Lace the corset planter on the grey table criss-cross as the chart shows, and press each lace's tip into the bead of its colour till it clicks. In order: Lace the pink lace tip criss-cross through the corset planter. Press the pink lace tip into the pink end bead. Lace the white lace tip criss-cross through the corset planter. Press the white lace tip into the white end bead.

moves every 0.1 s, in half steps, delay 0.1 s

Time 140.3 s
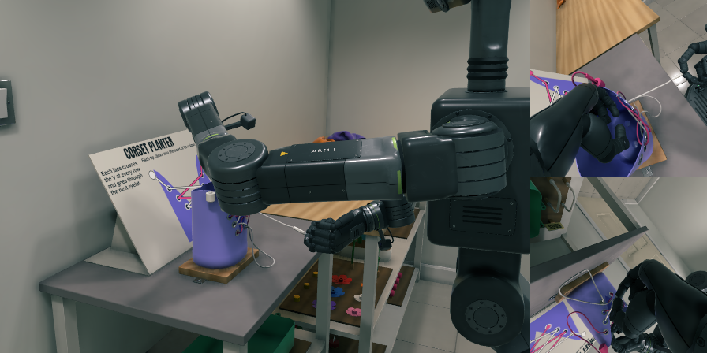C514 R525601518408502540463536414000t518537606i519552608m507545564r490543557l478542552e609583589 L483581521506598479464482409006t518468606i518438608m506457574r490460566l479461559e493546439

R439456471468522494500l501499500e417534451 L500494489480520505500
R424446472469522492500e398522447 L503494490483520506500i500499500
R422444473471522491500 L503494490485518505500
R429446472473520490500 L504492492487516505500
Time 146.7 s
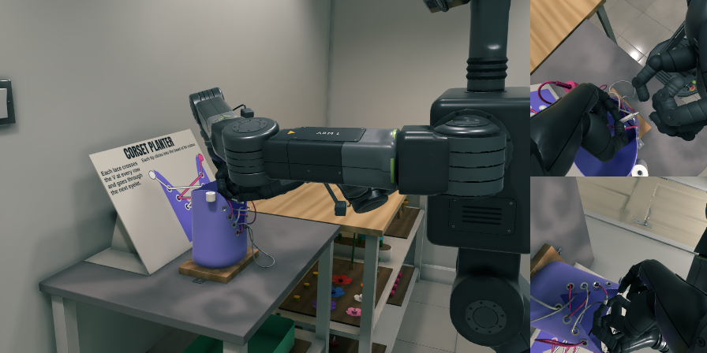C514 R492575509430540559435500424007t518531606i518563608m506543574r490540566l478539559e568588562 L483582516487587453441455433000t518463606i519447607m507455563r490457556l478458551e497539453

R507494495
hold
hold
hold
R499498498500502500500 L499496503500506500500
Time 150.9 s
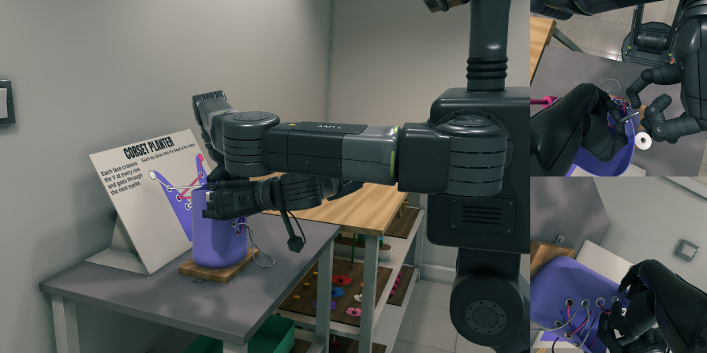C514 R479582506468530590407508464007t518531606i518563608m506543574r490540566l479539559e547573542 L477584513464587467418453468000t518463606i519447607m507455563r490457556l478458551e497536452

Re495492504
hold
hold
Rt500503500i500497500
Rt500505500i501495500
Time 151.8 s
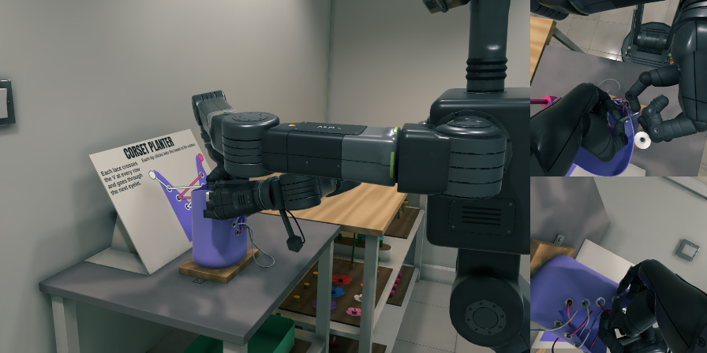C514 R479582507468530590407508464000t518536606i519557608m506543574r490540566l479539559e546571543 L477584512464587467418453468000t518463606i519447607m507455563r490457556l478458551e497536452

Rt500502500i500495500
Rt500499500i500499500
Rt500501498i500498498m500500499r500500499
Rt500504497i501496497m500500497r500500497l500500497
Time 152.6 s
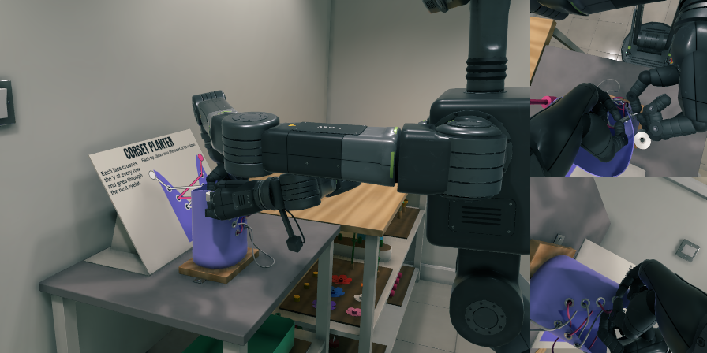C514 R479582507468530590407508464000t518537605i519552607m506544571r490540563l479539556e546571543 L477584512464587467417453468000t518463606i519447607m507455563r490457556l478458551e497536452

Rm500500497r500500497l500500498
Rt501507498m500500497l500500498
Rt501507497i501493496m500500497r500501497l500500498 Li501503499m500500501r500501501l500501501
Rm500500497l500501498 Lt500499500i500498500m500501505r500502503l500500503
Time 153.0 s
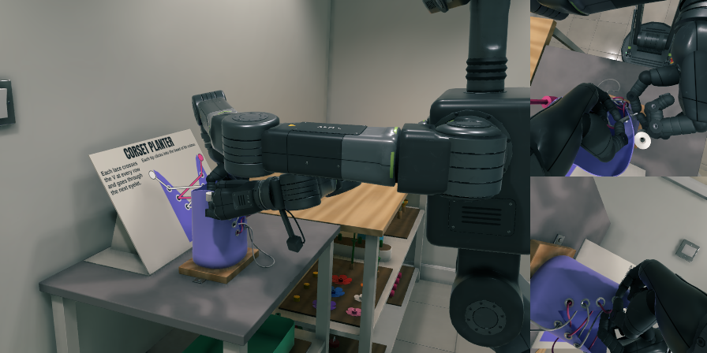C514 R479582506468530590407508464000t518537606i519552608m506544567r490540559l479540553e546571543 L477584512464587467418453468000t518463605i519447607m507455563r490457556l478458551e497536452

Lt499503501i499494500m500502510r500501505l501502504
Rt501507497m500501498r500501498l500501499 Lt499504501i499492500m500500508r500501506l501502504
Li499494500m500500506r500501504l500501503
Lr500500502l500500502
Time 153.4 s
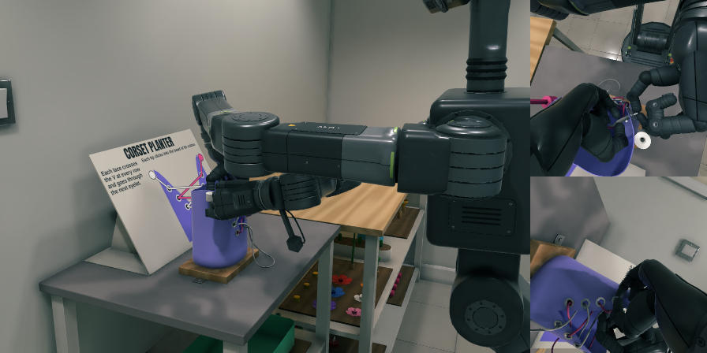C514 R479582506468530590407508464000t518537606i519552608m506544564r490542557l478541552e546571543 L477584512464587467418453468003t518466606i519440608m507456572r490459562l478460555e497536452

R503498497m500501499r499501499l500501499 L503494501t500502500i499498500r500500502l500500502
R506498492 L502486506r500500502
R510498481 L501474508499498496500r500500502l500500502
R516500469 L500464511499494492500r500500502
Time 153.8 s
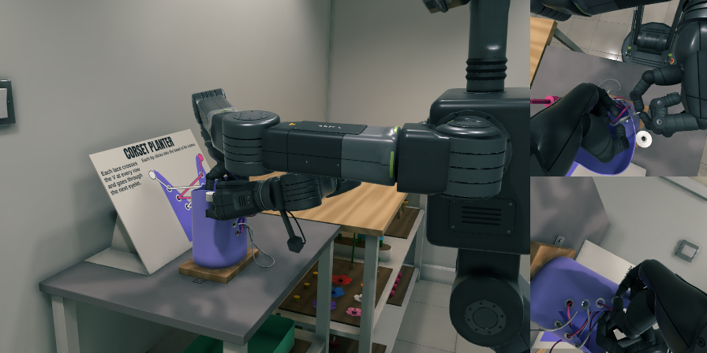C514 R480582505468530590407508464000t518537606i519552608m506545563r490543556l478542551e546572542 L477582513464587466417454468006t517468606i518438608m507456574r490459564l478460557e497536453

R521500458499498498500 L501456510501488485500l501500501
R527498452495494498500 L503452509501482478500r500501501
R532492459489488498500e499500492 L505452507499478475500l501501501
R532486471482480496500e501488521 L506452504497476473500e526470542
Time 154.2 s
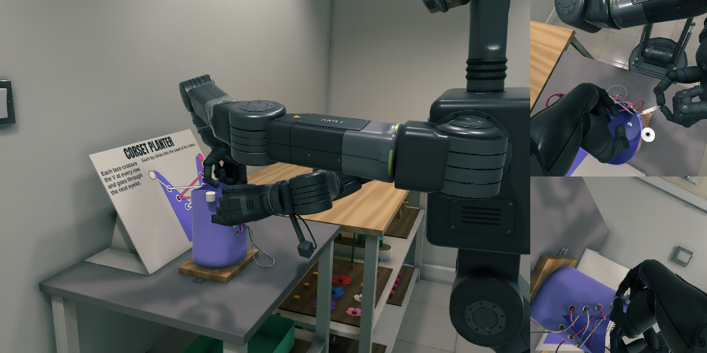C514 R484582497466533588408508462000t518537606i519552608m506546563r490543556l478542551e546573537 L477574515478591464416464460006t517468606i518438608m507456574r490459566l479460559e499532458

R529482487476476494500e500478542 L512462492499476473500e508474512
R529480492476476492500e501476551 L523478470499476473500e478494457
R526482491478476493500e504482545 L532500446499478475500e453520411
R522484490481480494500e509494537 L538516429498482477500e453534392
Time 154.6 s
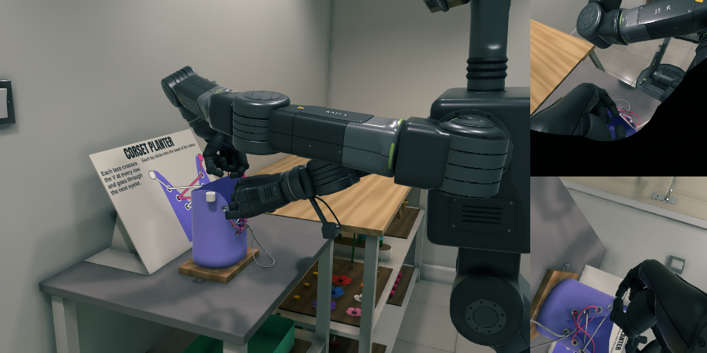C514 R489580493454547575416505446000t518537606i519552608m506546563r490543556l478542551e546569543 L481568512502592461418480446007t517468606i518438608m507456574r490460566l479461560e500528459

R518488491483484495500 L538522429500484481500
R517488494486486497500 L537522438500486483500
R514492497490490497500 L528522454500490487500
R511494500493494498500 L519526470499494492500
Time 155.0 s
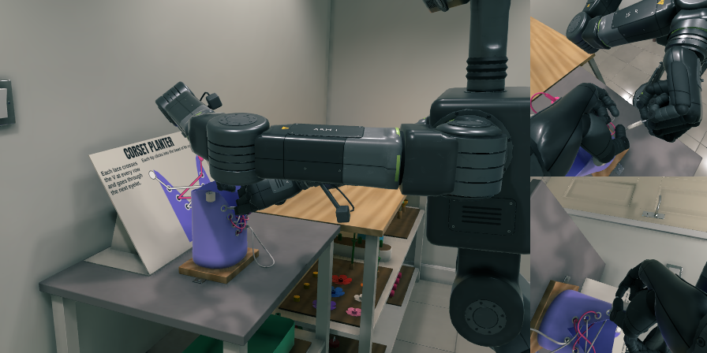C514 R492578491448556564423501436000t518537606i519552608m506546563r490543556l478542551e548569550 L489573498518591462422490438007t517468606i518438608m507456574r490460566l479461560e492535438

R506496500 L512526485498496494500
L507520495
R503498501500500500500 L504512499
hold
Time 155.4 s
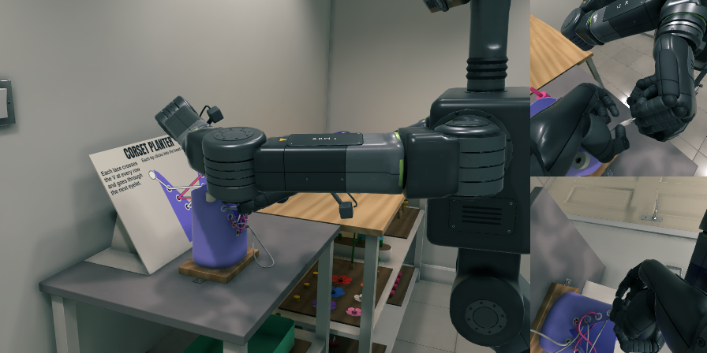C514 R493578491447558562424500435000t518537606i519552608m506546563r490543556l478542551e548570551 L491577496522590462424492436007t517468606i518438608m507456574r490460566l479461560e491540432

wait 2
L503502501
L503508501500504500500
L504512501502506499500
L504514501501506502500
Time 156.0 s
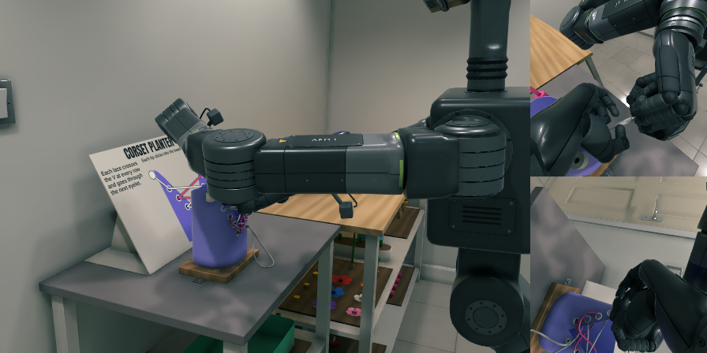C514 R493578491447558562424500434000t518537606i519552608m506546563r490543556l478542551e548570551 L491579495522590462423492437007t517468606i518438608m507456574r490460566l479461560e491540432

L504512501501506502500
R502496499 L503508501
L503504501
hold
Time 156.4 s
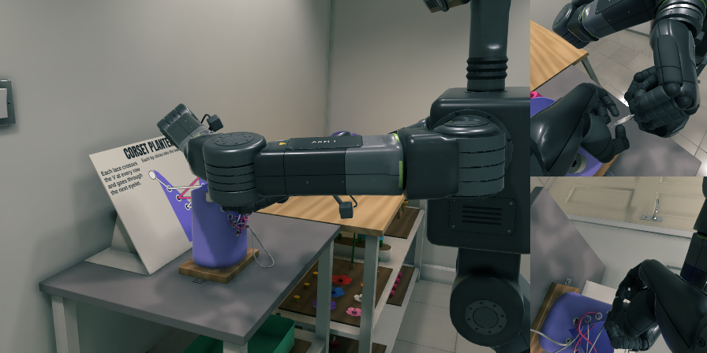C514 R493578491447558562424500434000t518537606i519552608m506546563r490543556l478542551e548570551 L491581496520590462421492440007t517468606i518438608m507456574r490460566l479461560e492542433

hold
Lt500497500i500503500
Lt500495500i500505500
Li501505500
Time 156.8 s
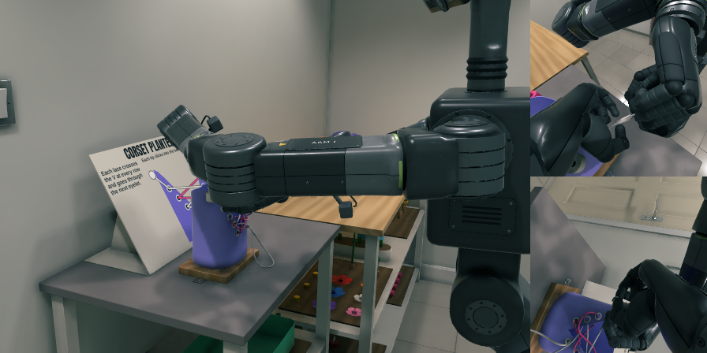C514 R493578491447558562424500435000t518537606i519552608m506546563r490543556l478542551e548570551 L491582496520590462421492440004t517467606i518439608m507456574r490460566l479461560e492542433

Lt500502500i501505500
Li500505500
Li500505500
Lt500500499i500501500
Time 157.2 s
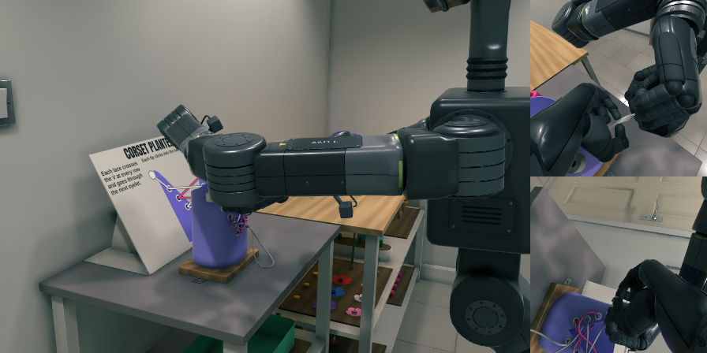C514 R493578491447558562424500435000t518537606i519552608m506546563r490543556l478542551e548570551 L491582496520590462421492440002t517467607i519445608m507456574r490460566l479461560e492542433

Lt500496499i500502499m500500499r500500499l500500499
Lt501494498i501504497m500500497r500500497l500500497
Ll501500497
Lt501495498i501504498m500500497r500500497
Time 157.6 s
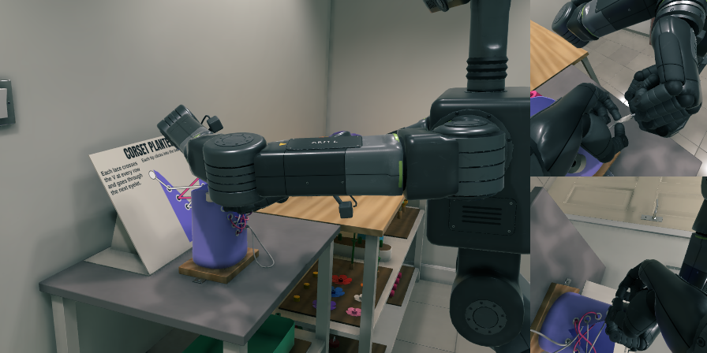C514 R493578491447558562424500434000t518537606i519552608m506546563r490543556l478542551e548570551 L491582496520590462421492440000t518465606i519447607m507456572r490460564l479461558e492542433

Lm500500497r500500497l501499498
Lm500500497l500500498
Lm500500497r500500497l500500498
Lm500500497r500500497l500500498
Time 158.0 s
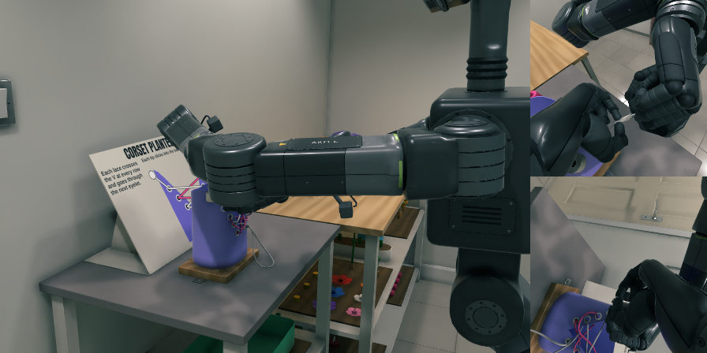C514 R493578491447558562424500435000t518537606i519552608m506546563r490543556l478542551e548570551 L491582496520590462421492440000t518464606i519447608m507456568r490460561l479460555e492542433

hold
Rt501504499i501496498 Lm500500497r500499497l500499498
Rt499500500i500499500
Rt500499500i500501500
Rt500498500i500502500 Lm500499498r500499499l500499499
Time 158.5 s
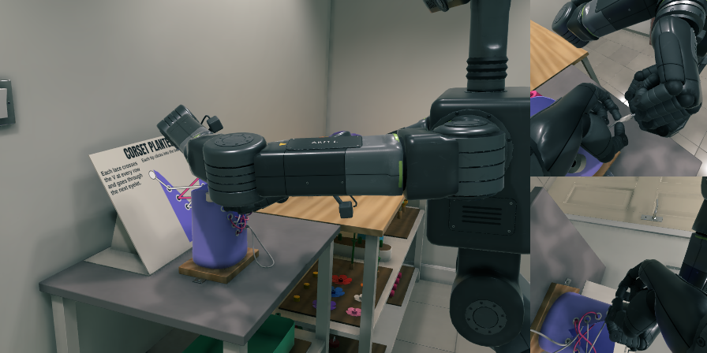C514 R493578491447558562424500435000t518537606i519552608m506546563r490543556l478542551e548570551 L491582496520590462421492440000t518464606i519447608m507456565r490459558l479460552e492542433

Rt501497500i500503500
Rt500497500i499503500
Rt500494500i499508500m500499504r500500503l500499503 Lr499499499
Rt500497500m500498507r500499504
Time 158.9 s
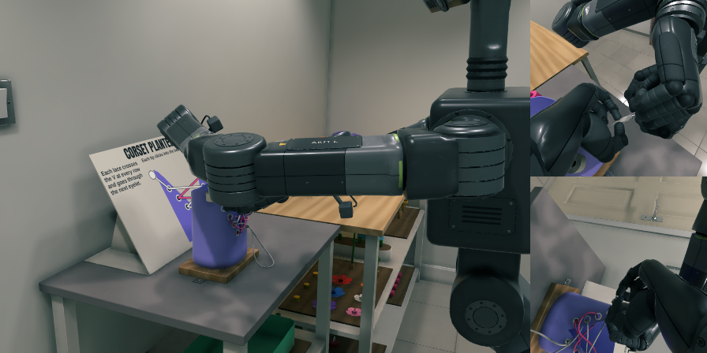C514 R493578491447558562424500434001t518535606i519555608m506546563r490543556l478542551e548570551 L491582496520590462421492440000t518464606i519447608m507455562r490459557l478459551e492542433

Rm500498507r500498507l501498506
Rm500500506l500499503
R508496497t500501500m500500505r500500503l500500503
R513490489r500500502l500500502
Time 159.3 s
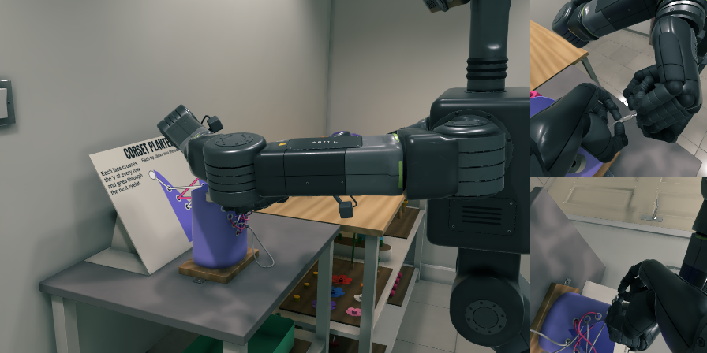C514 R493578491447558562424500434006t518531606i518562608m506543571r490541563l478540556e548570551 L491582496520590462421492440000t518464606i519447608m507455562r490458556l478459551e492542433

R523480494497498497500r500500502
R537472514493496487500
R545472548488496479500r500500502l501500501e516494545
R547474577484494474500e528472584
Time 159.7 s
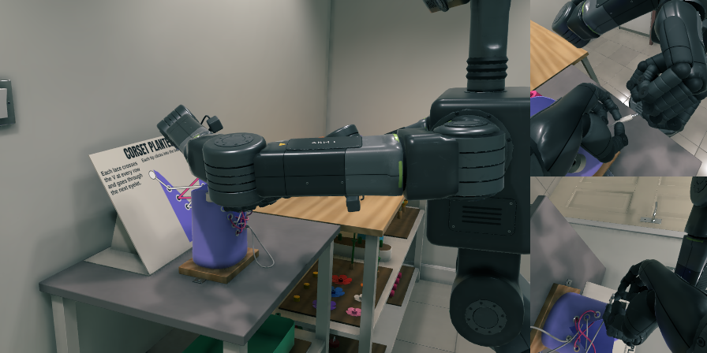C514 R497575491448561560425502434006t518532606i518563608m506543574r490541565l478540558e548569551 L491582495520590462421492440000t518464606i519447608m507455562r490458556l478459551e492542433

R543476591483492470500e538448607
R540474594482492466500l500499501e550454603
R528472585481494464500e550474580 L503498497503502501500
R514472576481494464500 L503500490505504502500
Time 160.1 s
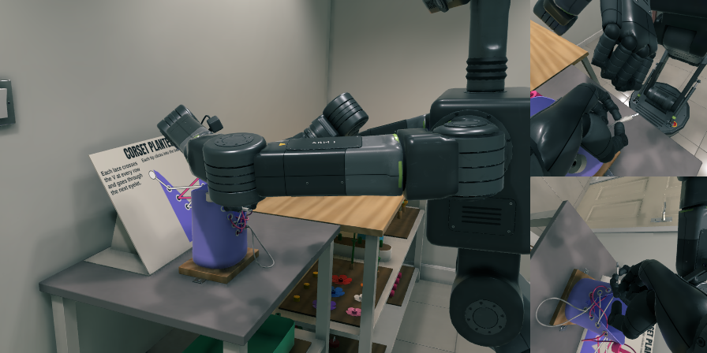C514 R506571507459577550430509429006t518532606i518563608m506543574r490541566l479540559e555562569 L491582496520590462421492440000t518464606i519447608m507455562r490458556l478459551e492542433

R494470561482492466500 L504504482508508506500
R478466550482492468500 L504508471513514508500e496496459
R465462540482492468500 L506512462519518512500e496504446
R459460534482492468500 L505512454524522515500e497508433
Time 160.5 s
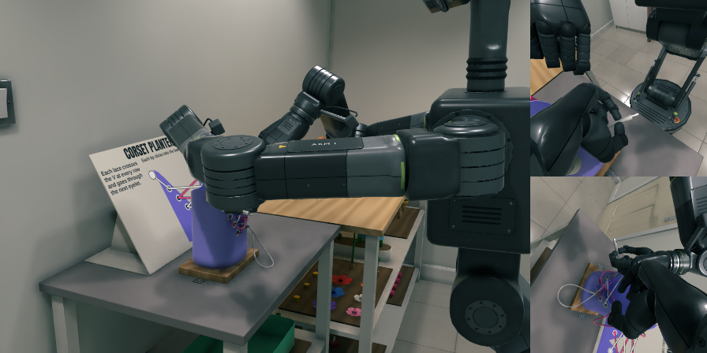C514 R506565520477590537437515424006t518532606i518563608m506543574r490541566l478539560e561559578 L491583493514593466417492444000t518464606i519447608m507455562r490458556l478459551e491542428

R454462531482492466500 L508516444527524516500e501514421
R453464529482492468500e474448486 L513518434526524514500e508514408
R453462529482494468500e474438486 L520520420521520512500e515514399
R454464531483494470500e469438477 L532518410513512508500
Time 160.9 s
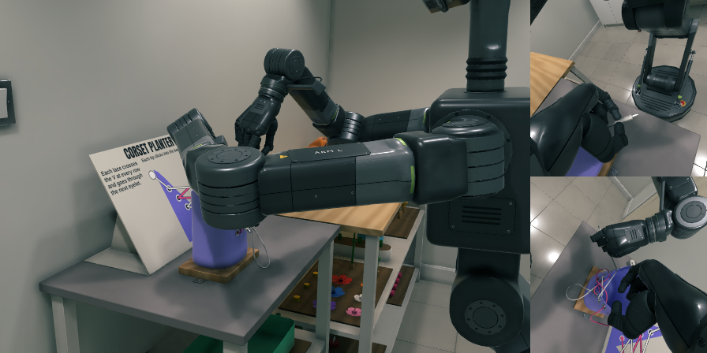C514 R497558526498597524446519418006t518532606i518563608m506543574r490541566l478539560e557551576 L492587483500598482410492457000t518464606i519447608m507455562r490458556l478459551e491544412

R456466531483494470500e468438471 L538516404
R461470527486494473500e471442466 L542512402502502499500
R466474525488496479500e473446465 L543512402
R474480518490496483500e476456464 L544512404
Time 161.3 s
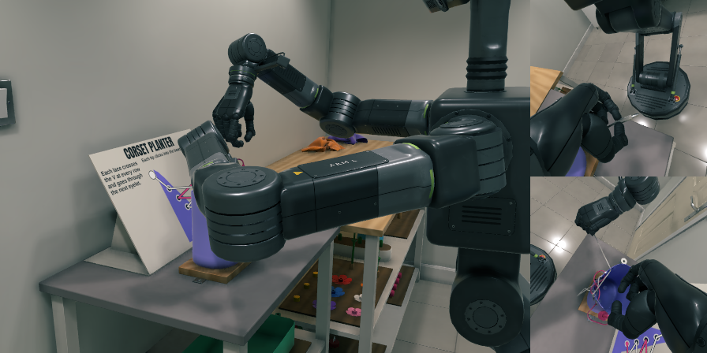C514 R489552532518597513454520414006t518532606i518563608m506543574r490541566l478539560e551538571 L498591464495599489408491461000t518464606i519447608m507455562r490458556l478459551e497546390

R482484515493496487500e483460470 L542514404
R491488510495498493500e486470479 L542512409
R496492508499500496500e493482487 L539512414
R499496504499500498500 L536508421
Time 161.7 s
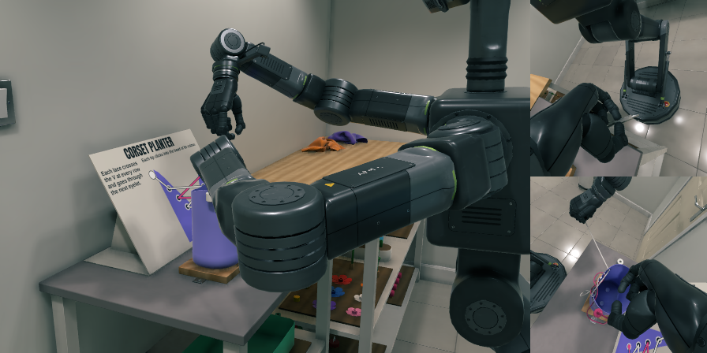C514 R484548534528596508458519411006t518532606i518563608m506543574r490541566l478539560e547530565 L507594444495599489408491461000t518464606i519447608m507455562r490458556l478459551e508545371

L531508432
L526506442
L523506451
L518504462
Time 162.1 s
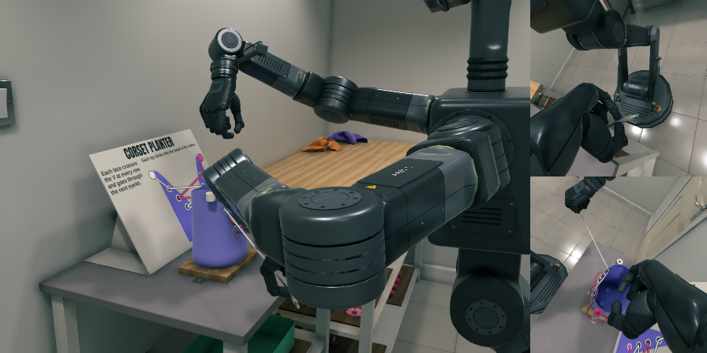C514 R484548535529595507458519411006t518532606i518563608m506543574r490541566l478539560e547529564 L512596431495599489408491462000t518464606i519447608m507455562r490458556l478459551e519542359

L515502471
L512502479
L509500488
hold
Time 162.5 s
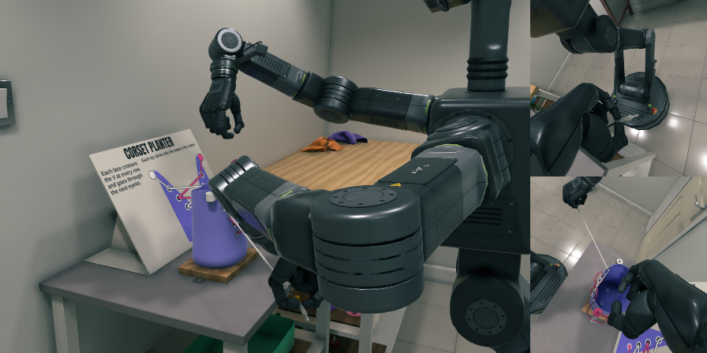C514 R484548535529596507458519411006t518532606i518563608m506543574r490541566l478539560e547529564 L516597423495599489408491462000t517464606i519447608m507455562r490458556l478459551e525540354

hold
L502498499
hold
L503496501
L498494507503500503500
L495488515510498505500
